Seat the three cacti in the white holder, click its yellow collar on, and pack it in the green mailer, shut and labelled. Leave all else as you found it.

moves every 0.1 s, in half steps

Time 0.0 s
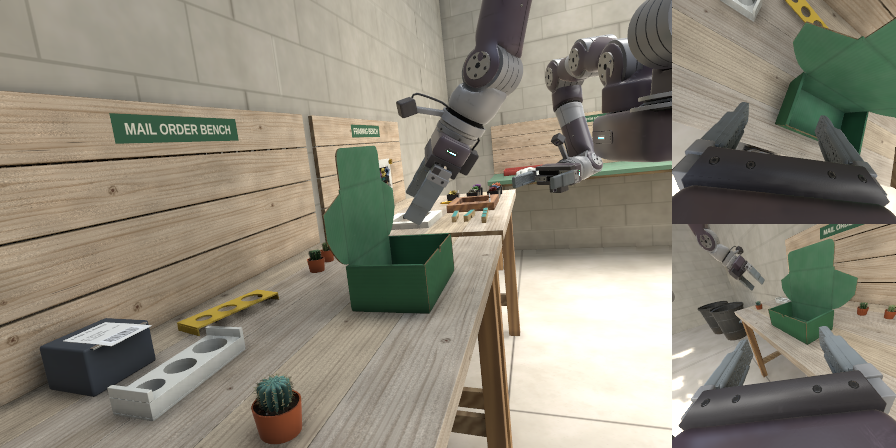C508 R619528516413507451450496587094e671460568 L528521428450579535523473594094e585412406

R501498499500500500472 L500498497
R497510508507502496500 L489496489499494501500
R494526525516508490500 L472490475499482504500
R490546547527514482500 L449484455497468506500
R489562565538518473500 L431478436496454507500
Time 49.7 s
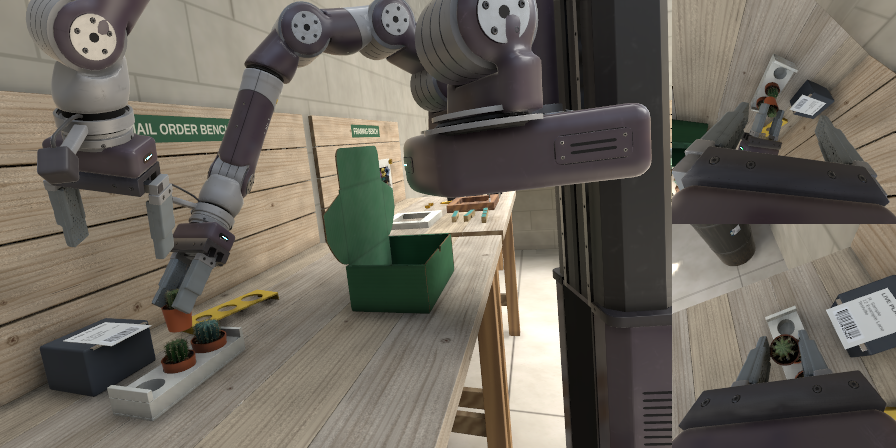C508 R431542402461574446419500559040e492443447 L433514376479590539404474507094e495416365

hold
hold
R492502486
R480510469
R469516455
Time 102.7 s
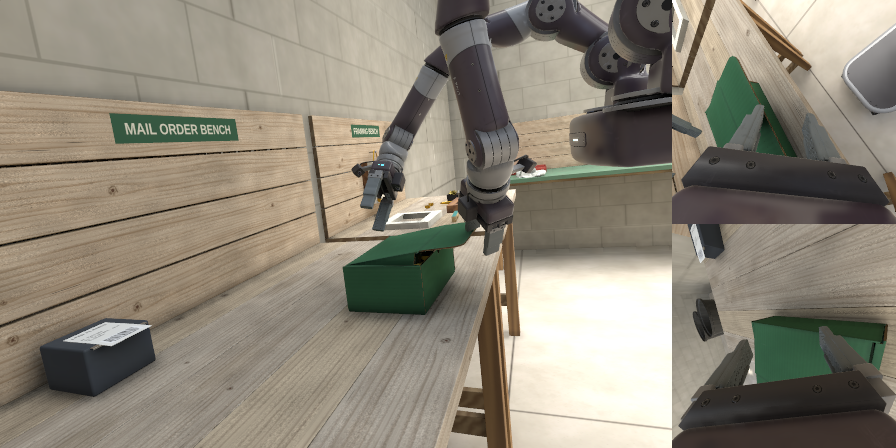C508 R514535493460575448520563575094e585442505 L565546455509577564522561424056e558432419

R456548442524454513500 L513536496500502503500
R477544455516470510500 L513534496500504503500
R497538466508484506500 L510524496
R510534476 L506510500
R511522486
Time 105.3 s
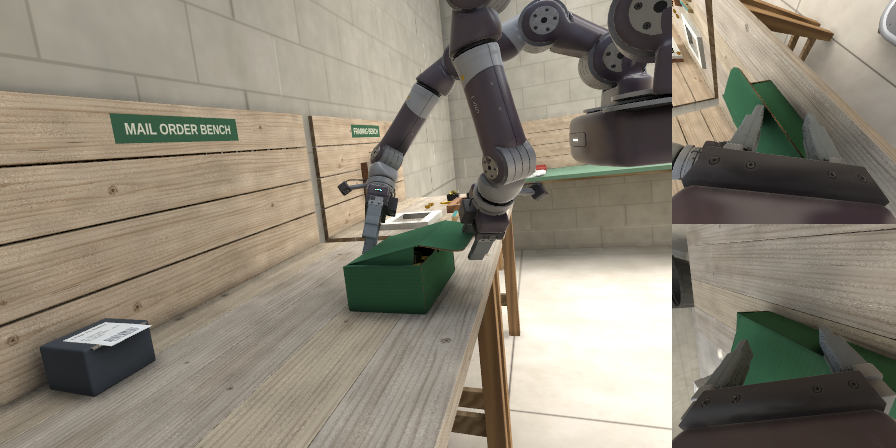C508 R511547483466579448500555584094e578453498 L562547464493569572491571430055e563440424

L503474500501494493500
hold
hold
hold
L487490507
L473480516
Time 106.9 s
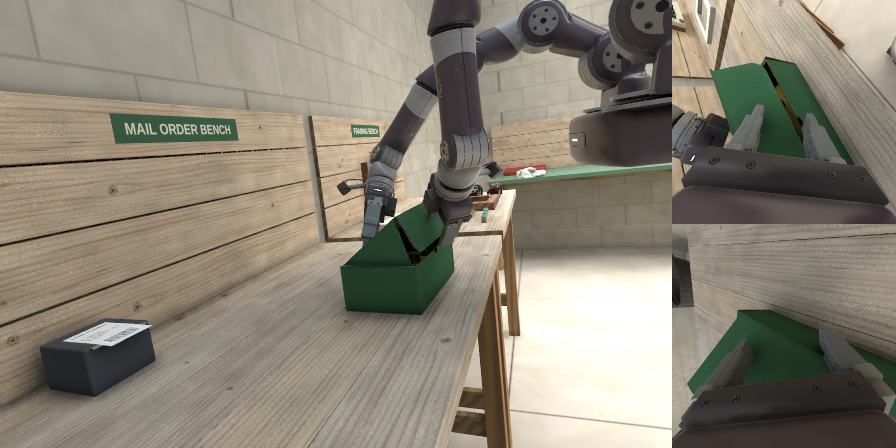C508 R511546483466579449499554584094e578453499 L549540471494569572512572432055e559432424

hold
hold
R507500490501496501500 L496508499499496496500
R510502487504490504500 L493516496500494492500
R511504486504486507500 L497522494500492492500
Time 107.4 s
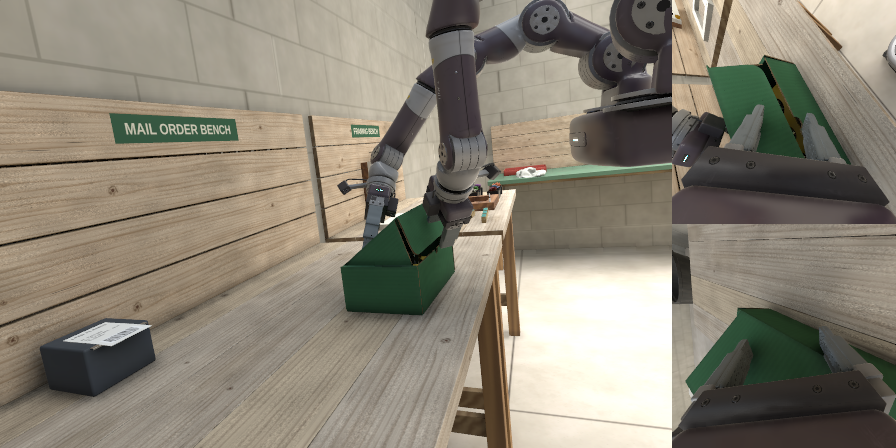C508 R511546483466579449495553585094e578453498 L548542471495570572516571432055e558434424

R511506489506484508500 L504526493500492494500
R513508490506484508500 L508528494
R513510493507486507500 L507524496
R513510493507486507500 L503516497
R511512492506484508500 L503510497
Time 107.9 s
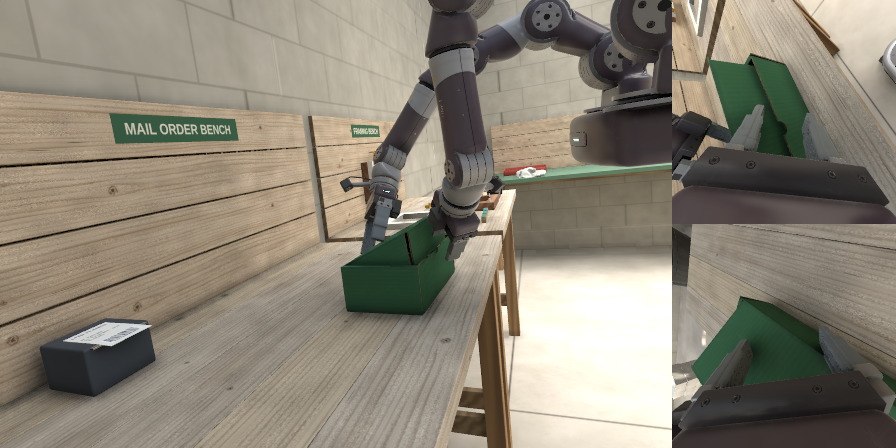C508 R513547481466578448479547586094e579453497 L550549470495570571520571432055e556440425

R513512493507484507500 L503502497
R513514493507486507500 L503498497
R516516493508486506500 L508492494503500503500
R517516494508486506500 L514488492503504506500
R514512494508488506500 L518484490500506508500
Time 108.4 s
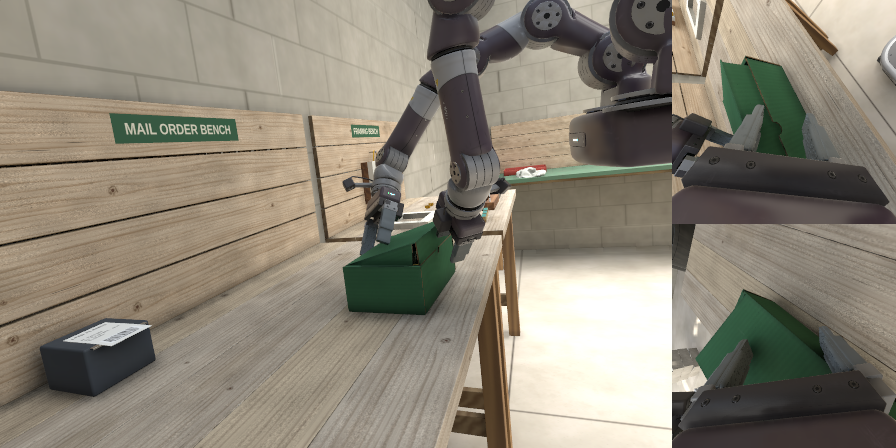C508 R514548480466578447467543584094e580454497 L553549468496570571517571432055e557440425

R508506497507490504500 L521484490500506508500
R506502497 L516488493500504506500
L507496496500502503500
R504502499
hold
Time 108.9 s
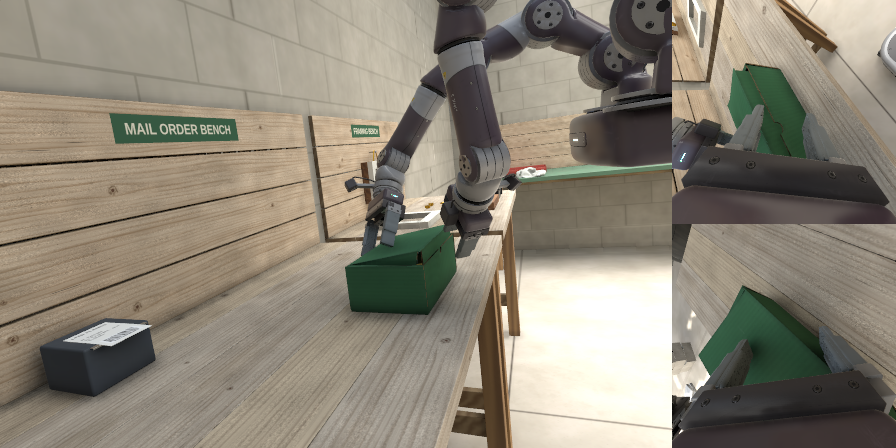C508 R515549480467579448463540584094e580454497 L555547467495570571512571431055e558438424

hold
hold
R503502500503496503500
R501504501506492506500
R499508504507486510500
R497508506510480513500
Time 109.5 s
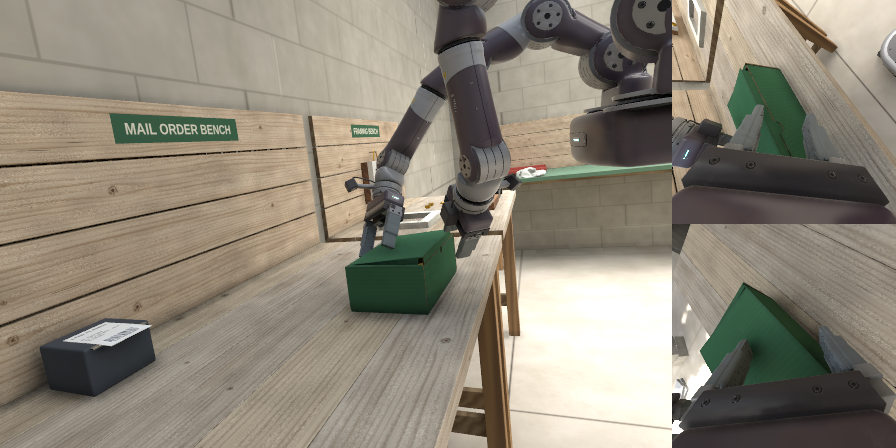C508 R514550480467579448455535582094e580455497 L555547466495570571512571431055e558438424

R497508506511480514500 L501498501
R499508504510482513500
R501510501507486510500
R503498500500500500500
hold
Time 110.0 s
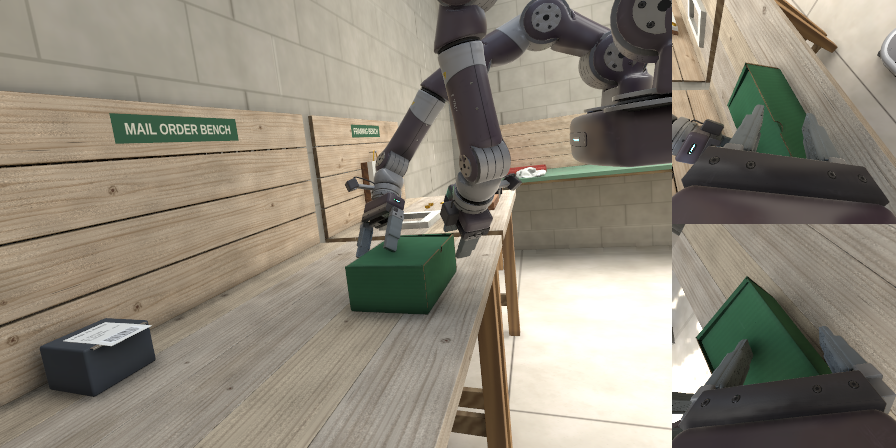C508 R514551480467578447446530579094e580457497 L555547467495570571512571431055e558438425

hold
hold
hold
hold
R500494500 L501496499500500500475
R496480504 L504478499
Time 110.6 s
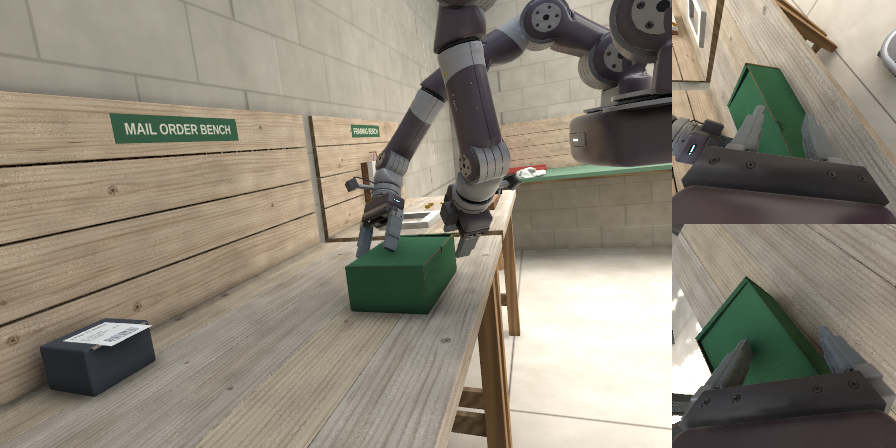C508 R514550481467579448446530579094e580456497 L555547467495570571512571431038e559438424

R491460511 L501456496
R500438520499502499500 L477448489503492503500
R514426528497508494500 L449450480506484503500
R532438544492526483500 L421462472507480504500
R548462551486544472500 L402476467507476504500
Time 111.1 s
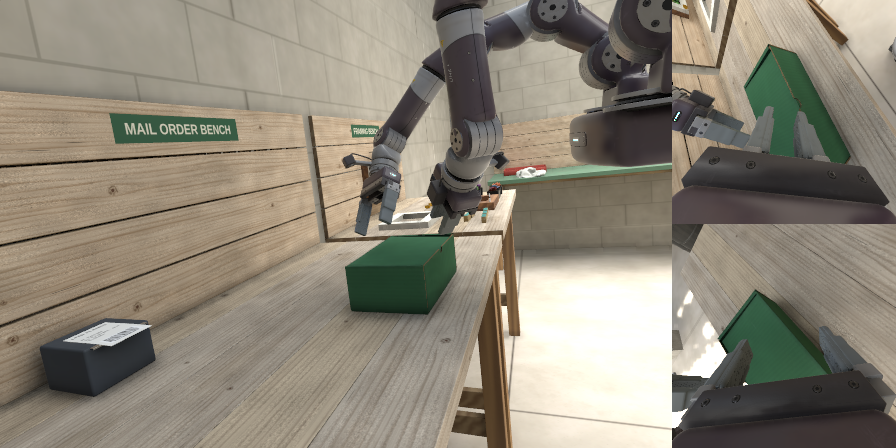C508 R516536488466579449456535583094e584444500 L545535462487567573517574435030e558428417

R554484554482554465500 L395484466508474503500
R556496554480560463500 L393486466508472506500
R558502552479562462500 L393486466508472506500
R559504551479560462500 L395488463508472506500
R559504554479560462500 L394492462507472507500
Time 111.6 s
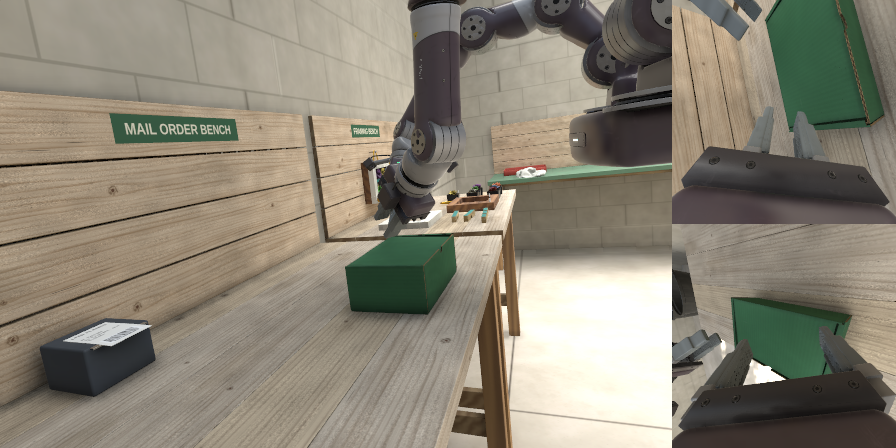C508 R530534502466581452517556581094e591436508 L516531453467561572529579447030e551429407

R558504552480560460500 L393496463507472507500
R558504552480560460500 L393502463507472507500
R556504551480560460500 L394506462506472508500
R558504550482560462500 L397508462506472508500
R559504551482560462500 L395512460506470508500
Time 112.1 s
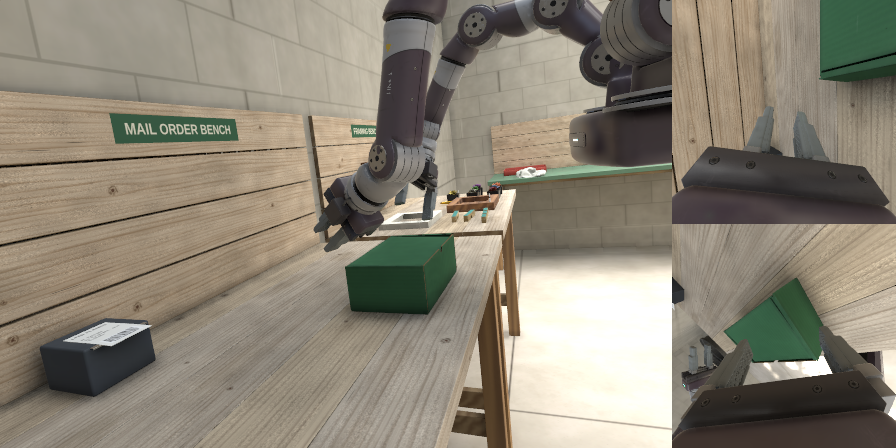C508 R545535516469583454574552544094e597433517 L487532443446553565536584460030e543437401

R559504551479560462500 L395518460504470510500
R559506551479560462500 L397522462504470510500
R559506551479560462500 L397524462504470510500
R558504550480558460500 L401524460504472510500
R555502547482556462500 L405524462506474508500
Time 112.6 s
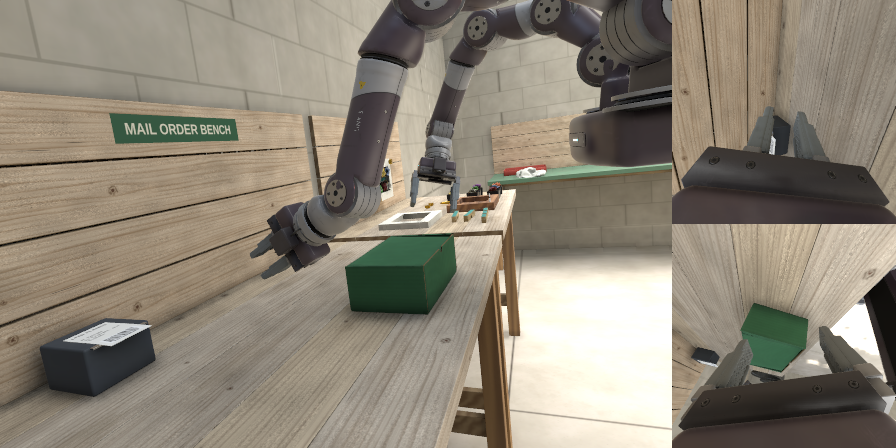C508 R560537530473585454596524487094e603432526 L458538433427546551537589474030e535452399

R552504544483554466500 L411522465504474507500
R542502534486542475500 L431516470503478506500
R530502521490528482500 L455510480501484504500
R516500510496514490500 L479506490500492503500
R506498503 L494502497
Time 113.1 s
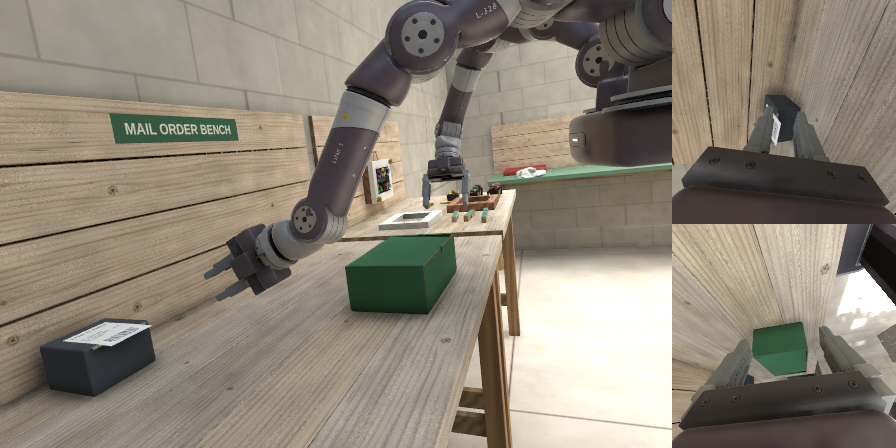C508 R569537538475585453589501454094e608433532 L442542427418541540537591482030e532464399

hold
hold
B500501500
B504509500
B509523501
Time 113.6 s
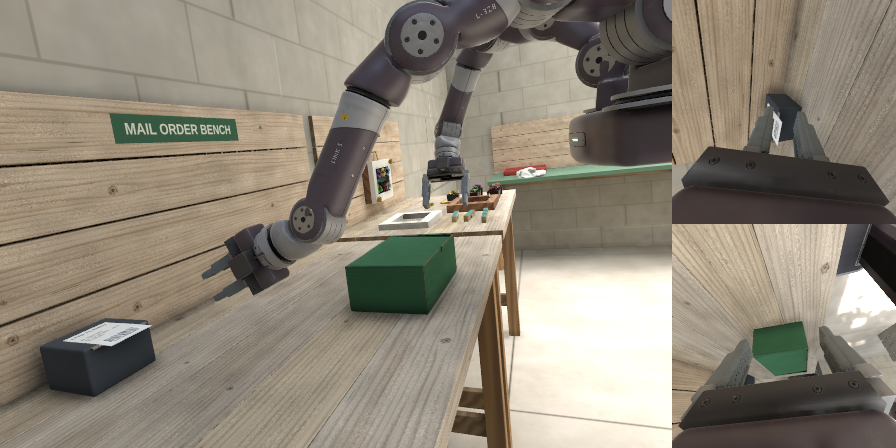C508 R568537537475585453589501454094e607433531 L441541426418541539537591482030e531464398

B515537501
B518545501
B518545502
B515537502
B510524501
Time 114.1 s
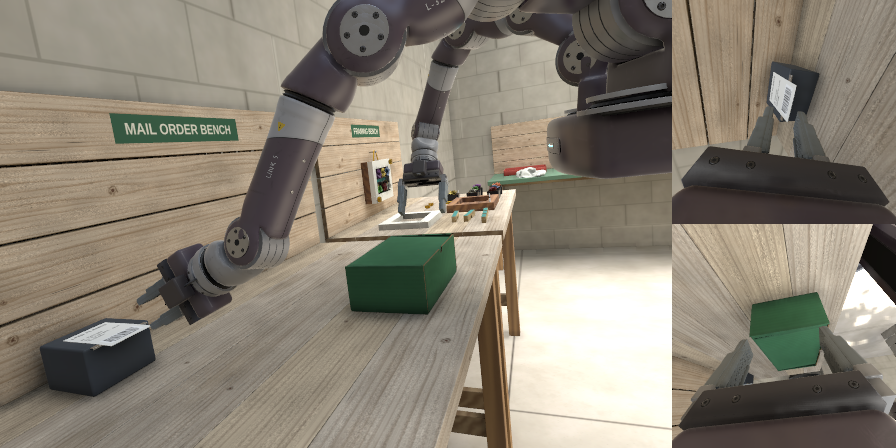C508 R548537518476585454589500455094e589433515 L421544406418541539538591483030e514464382

hold
hold
hold
hold
hold
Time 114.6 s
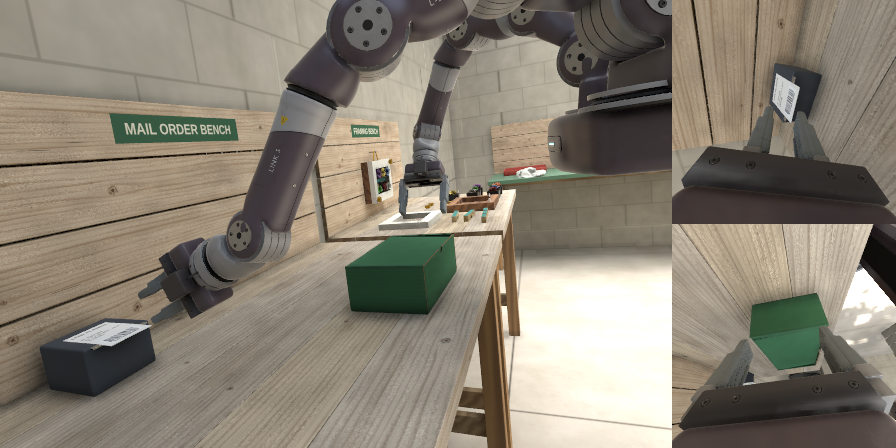C508 R550537520475585453589501454094e588433514 L423542408418541539537591482030e512464380

hold
hold
hold
hold
hold
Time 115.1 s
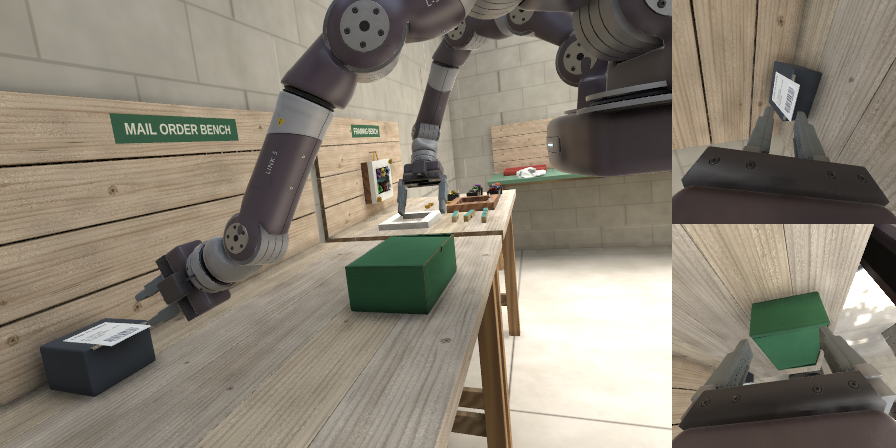C508 R549537519475585453589501455094e588433513 L422542407418541539537591482030e512464380

L493510504503500506500
L482522510507500513500
L472532514510500518500
L469534517510500521500
L469528517507500516500
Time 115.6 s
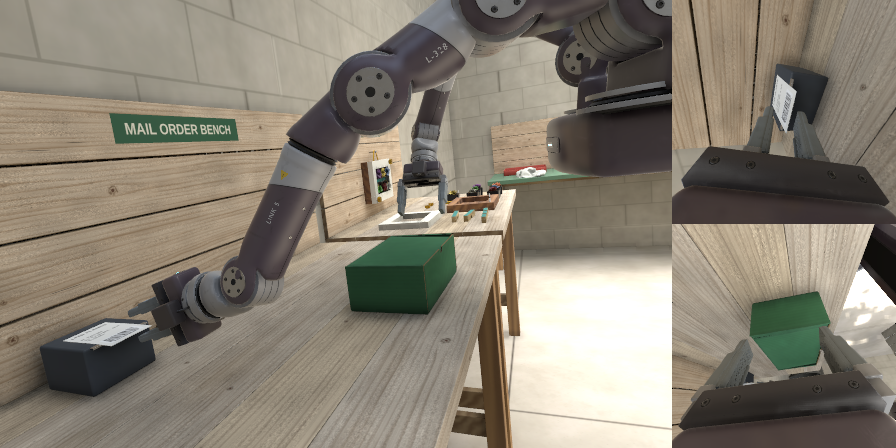C508 R549537519475585453589501455094e588433513 L415550411413527542525596489030e512481381

L470516516504500510500
L473508516
L476504513
L487500507
L499500501
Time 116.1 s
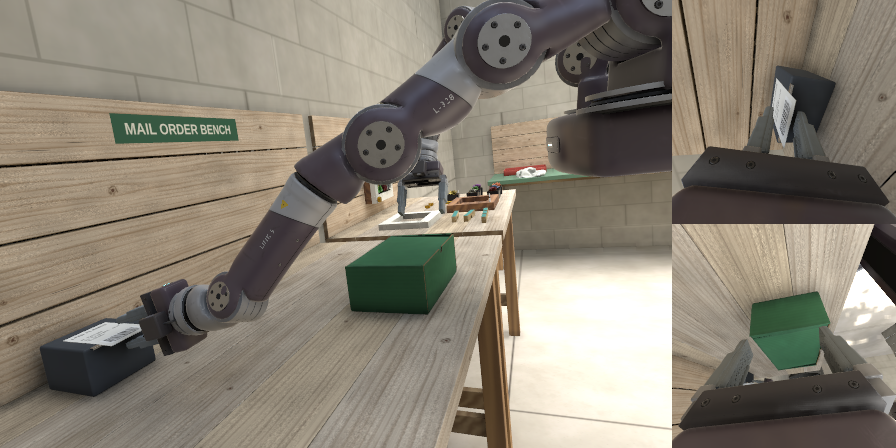C508 R549537519475585453589501455094e588433513 L409552414413524542522597490030e514495382

hold
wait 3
L503496497
hold
hold
hold
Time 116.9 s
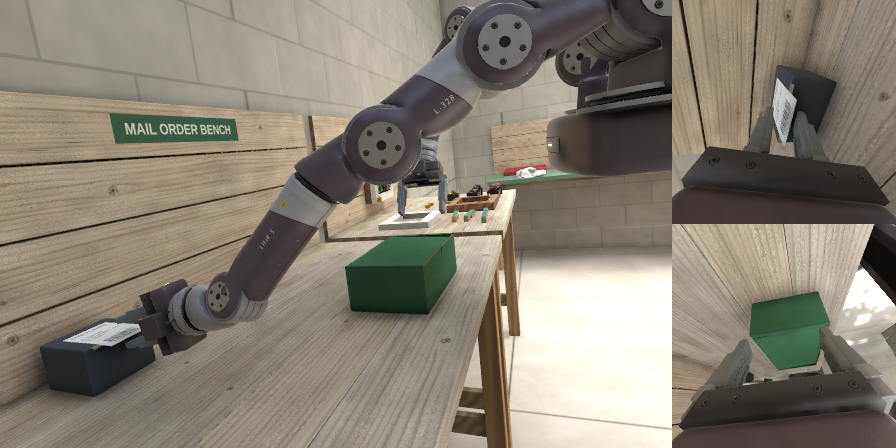C508 R549537519475585453589501455094e588433513 L409552414413524542522597490030e514495382

L503498497500500500470
hold
hold
hold
hold
hold
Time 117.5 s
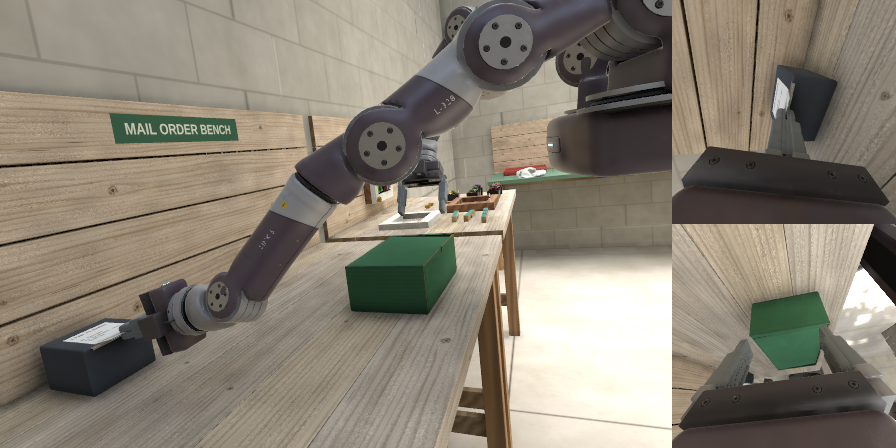C508 R549537519475585453589501455094e588433513 L409552414412524542522597490000e514495382

L510488496
L517472494
L524454490
L527440490
L533430496500504500500
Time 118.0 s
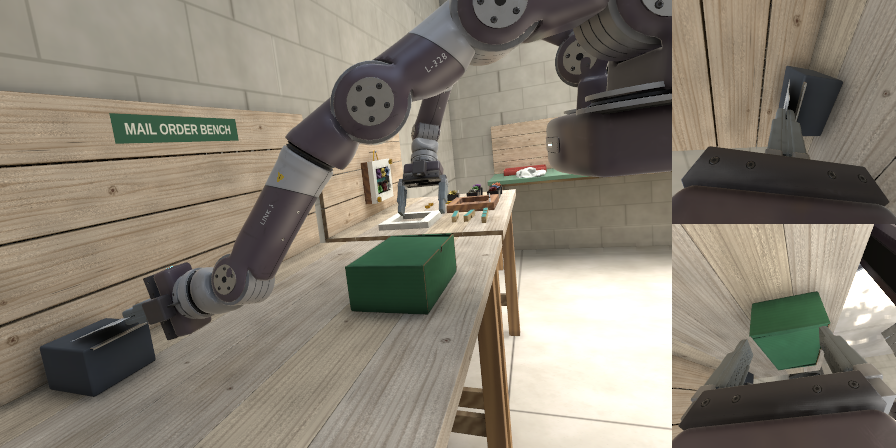C508 R549537519475585453589501455094e588433513 L413544412412524542522597490000e512481382

L542428506499512499500
L561440524497522497500
L576452543496532496500
L585462551494536494500
L586466552493538496500
